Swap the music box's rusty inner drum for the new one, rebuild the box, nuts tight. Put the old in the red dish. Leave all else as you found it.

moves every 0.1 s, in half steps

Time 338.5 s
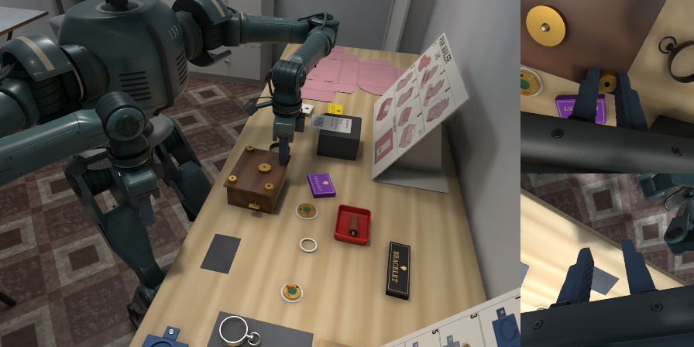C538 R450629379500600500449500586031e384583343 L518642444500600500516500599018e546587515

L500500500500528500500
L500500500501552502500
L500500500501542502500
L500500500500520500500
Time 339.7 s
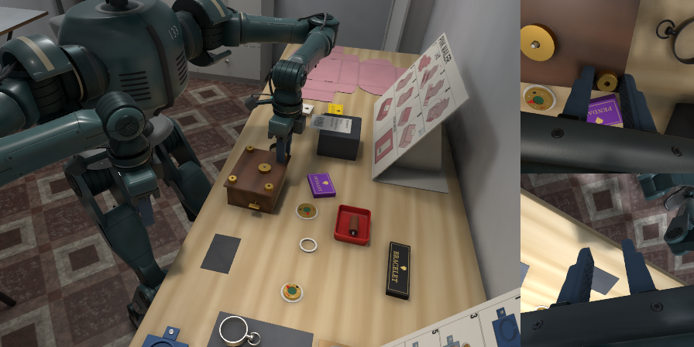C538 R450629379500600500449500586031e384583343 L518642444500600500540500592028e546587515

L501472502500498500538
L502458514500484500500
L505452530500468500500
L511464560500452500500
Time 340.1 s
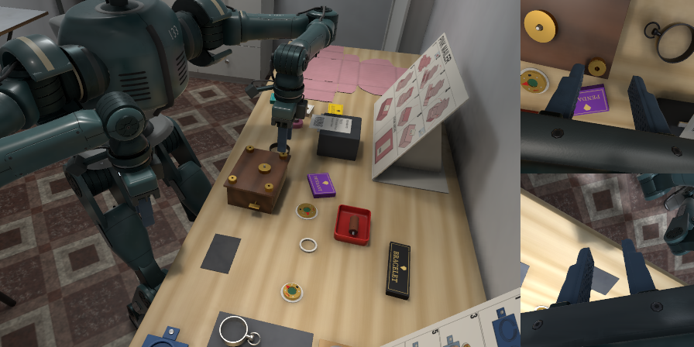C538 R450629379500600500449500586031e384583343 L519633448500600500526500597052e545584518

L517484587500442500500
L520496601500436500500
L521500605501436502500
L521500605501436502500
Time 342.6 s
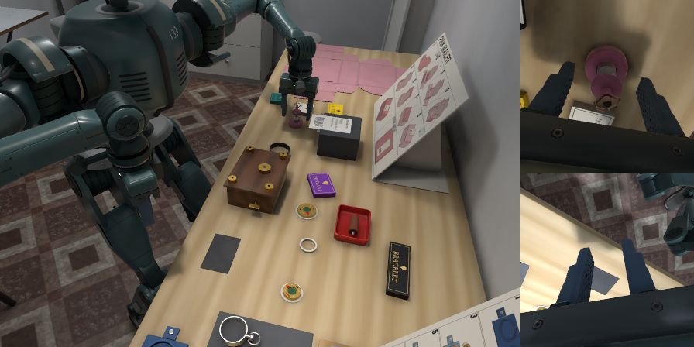C538 R450629379500600500449500586031e384583343 L533655512500600500405500530066e501581578

L500534500
L500514500
L500504500500500500493
hold
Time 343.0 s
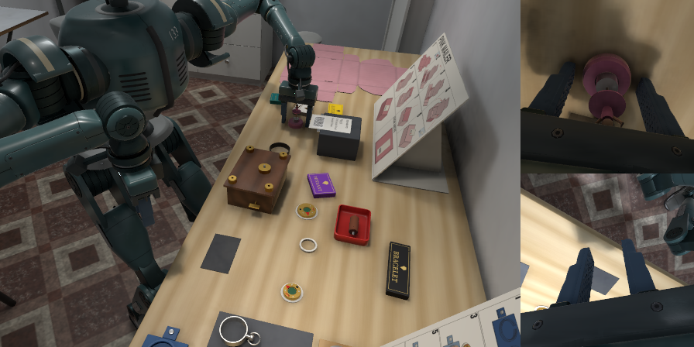C538 R450629379500600500449500586031e384583343 L533659512500600500405500530061e503581577

L500500500500500500493
hold
L500500500500500500493
hold
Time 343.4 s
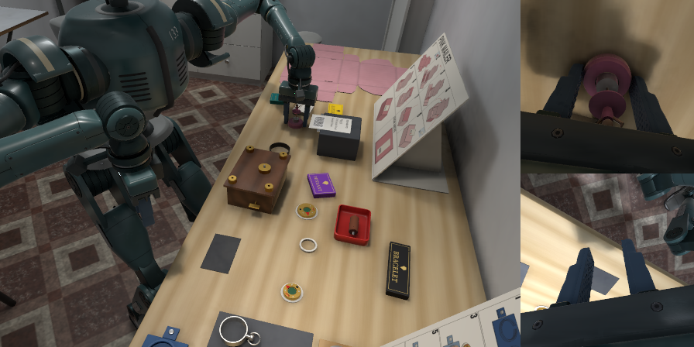C538 R450629379500600500449500586031e384583343 L533659512499600500405500530048e503581577

L500500500500500500493
hold
L500498500
L500490500
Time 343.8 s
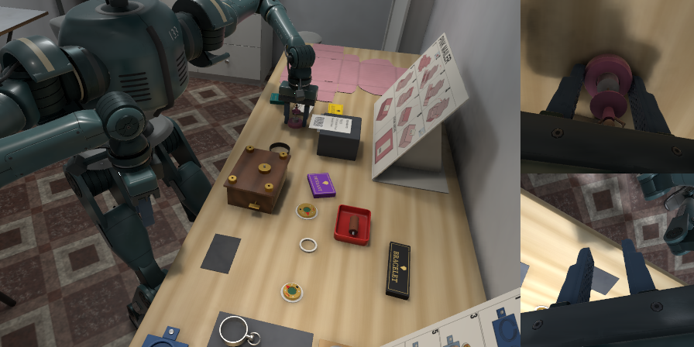C538 R450629379500600500449500586031e384583343 L533659512499600500405500530047e503581577

L499476498500502500500
L498452494500514500500e489506506
L495434485500530500500e496510501
L490434457500544500500
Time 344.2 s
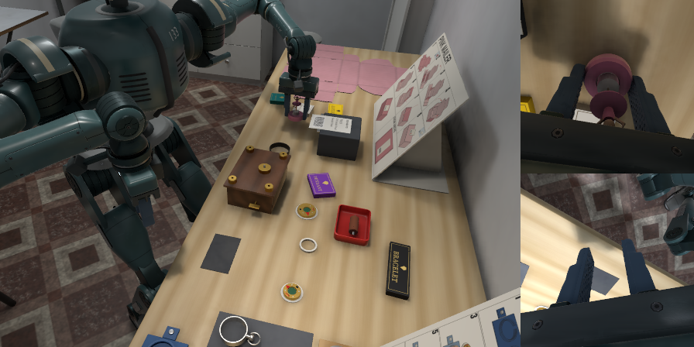C538 R450629379500600500449500586031e384583343 L533650510500600500408500540047e501582578

L482444430500554500500
L478458411502558499500
L475468403500560500500
L474474401500558500500
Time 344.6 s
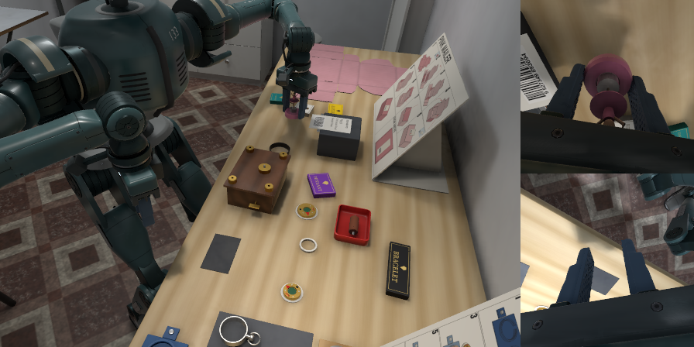C538 R450629379500600500449500586031e384583343 L528640493500600500431500573047e518584568

L474474401500558500500
L474472401500558500500
L476472400498558501500e576492391
Re501496502 L476476400498558501500e564488387
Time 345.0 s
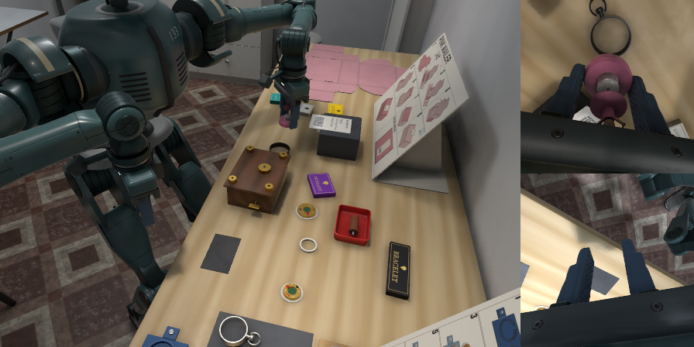C538 R450629379500600500449500586031e384583343 L523635472500600500467500594047e536584547

L476480399498558501500
L474490399500558500500
L473494397500558500500
Re500502500 L473498397498558501500e518494381
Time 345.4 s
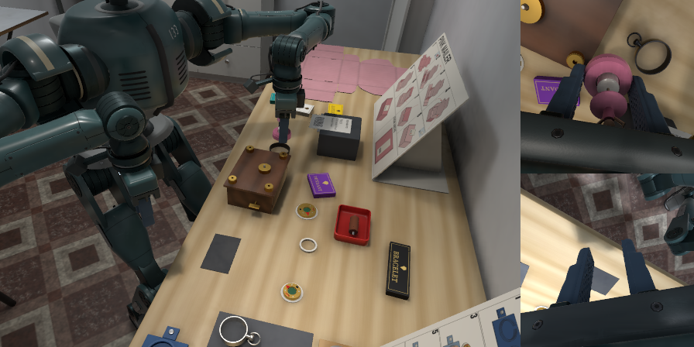C538 R450629379500600500449500586031e384583343 L517632451500600501509499600047e545583521

L475498397498558501500e510494388
L478500404497558499500e501496399
L479502416497558499500
L486508444498550501500
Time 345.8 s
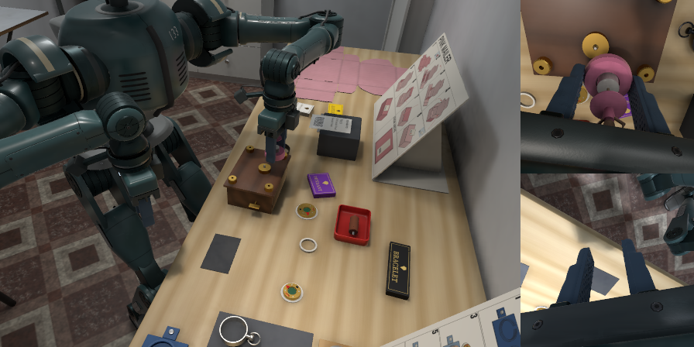C538 R450629379500600500449500586031e384583343 L512632431500600500549500587047e546582499

L493512471500538500500
L499512490500520500500
L499504498500508500500
hold
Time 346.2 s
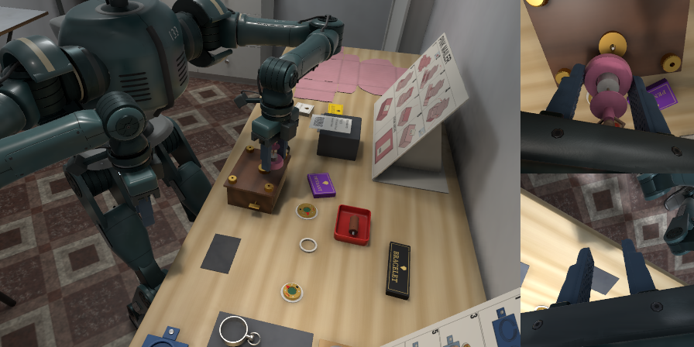C538 R450629379500600500449500586031e384583343 L511634427500600500564500577047e545583495

hold
hold
L499502503
L495504504
L494504506
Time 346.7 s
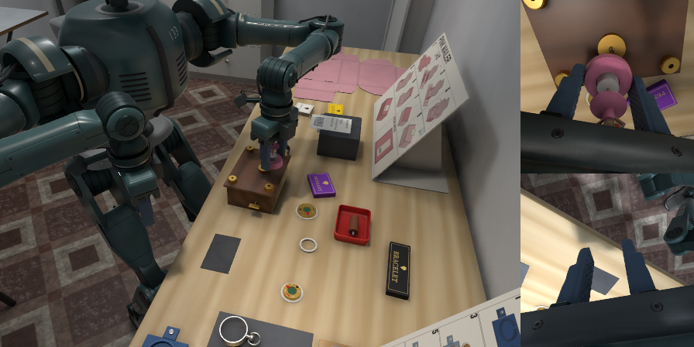C538 R450629379500600500449500586031e384583343 L511634428500600500564500577047e545583495

L494504506
L494504506
L491504505
L491504505
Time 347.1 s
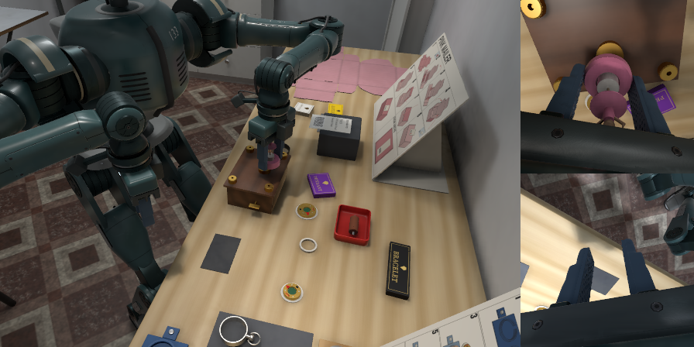C538 R450629379500600500449500586031e384583343 L510635429500600500564500577047e545584495

L493504504
L494504506
L494504506
L494504506
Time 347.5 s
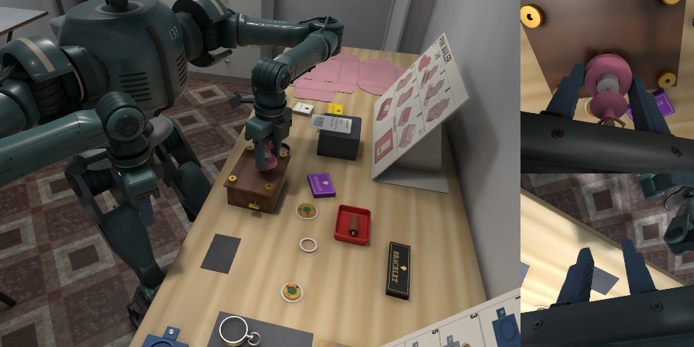C538 R450629379500600500449500586031e384583343 L508636430500600500564500577047e545584496

L493504504
L497508503
L498510501
L500512500
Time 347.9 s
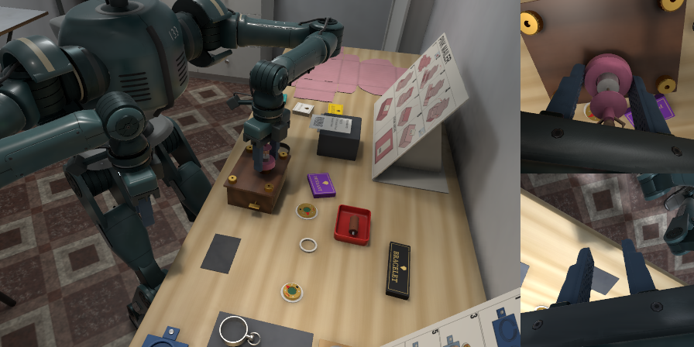C538 R450629379500600500449500586031e384583343 L507638431500600500564500577047e545585496

L500510500
L500512500
L500512500
L502508499
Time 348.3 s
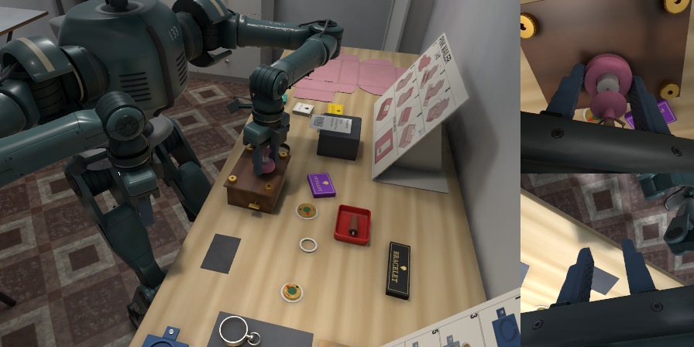C538 R450629379500600500449500586031e384583343 L507640431500600500564500577047e545586496

hold
hold
L502502499
L502502499500500500517
hold
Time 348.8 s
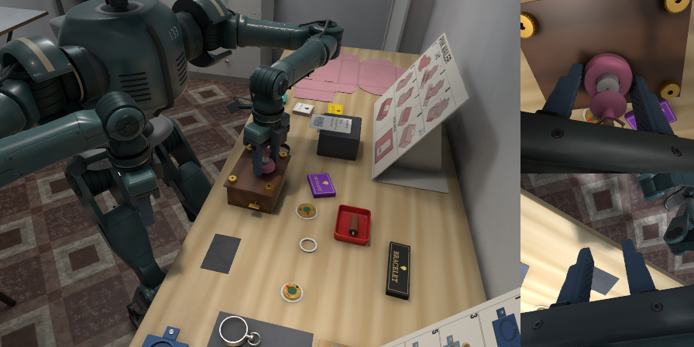C538 R450629379500600500449500586031e384583343 L507640431500600501564500577051e545586496

L500500500
hold
L500496500
L500486500
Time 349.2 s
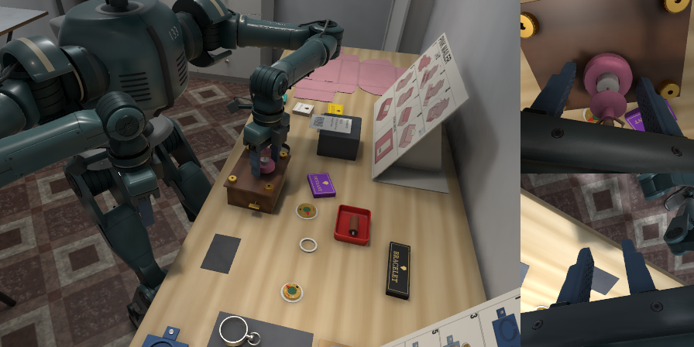C538 R450629379500600500449500586031e384583343 L507640431500600501564500577064e545586496

L500470500500500500540
L500446500500500500540
L500426500500500500540
L501414504500500500534
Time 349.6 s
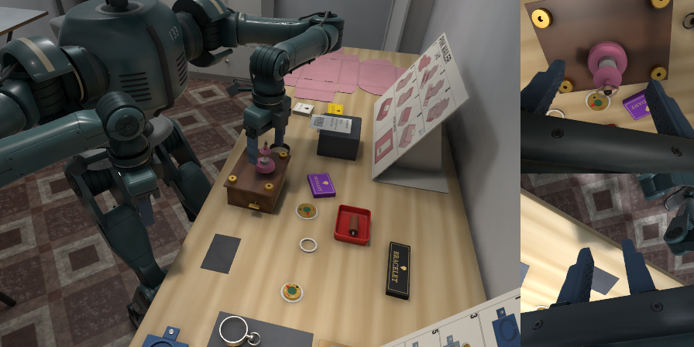C538 R450629379500600500449500586031e384583343 L507629431500600500564500577085e545581496

L504416511e499454511
L514436536
L522460560
L529480583500500500500
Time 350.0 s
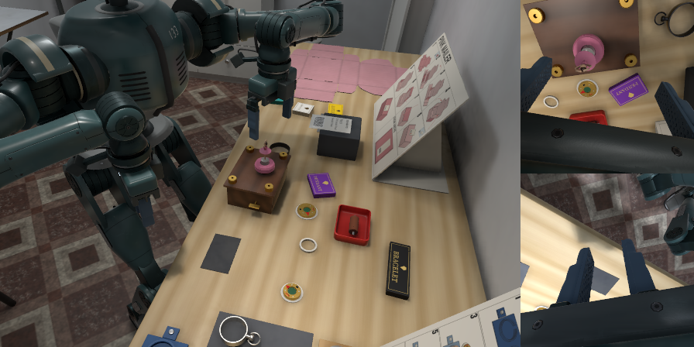C538 R450629379500600500449500586031e384583343 L510615440500600500564500577110e545575503

L533486590
L533490588
L530492579
L520494556
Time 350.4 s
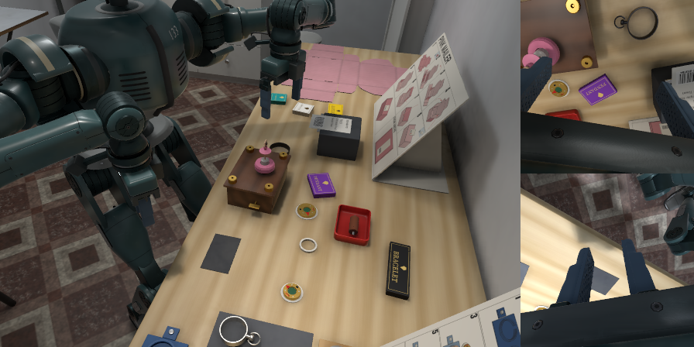C538 R450629379500600500449500586031e384583343 L517613457500600500564500577110e544576524

L512496536
L506498517
hold
hold
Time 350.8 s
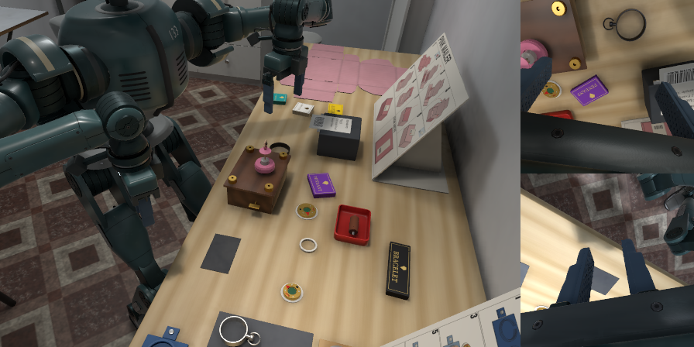C538 R450629379500600500449500586031e384583343 L518613460500600500564500577110e543577530

hold
hold
hold
hold
